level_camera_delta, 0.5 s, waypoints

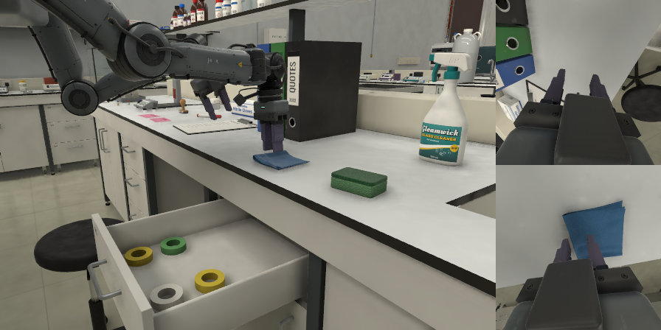R 64 214 921, 5 100 -6, 55 -8 -83, 34. L -90 143 1115, 33 92 21, -78 39 -49, 49. Base. Camera 505, 0 28 96, 100 2 0

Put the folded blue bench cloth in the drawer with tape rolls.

R498511505499500501500 L500500500500500500500 B500500500
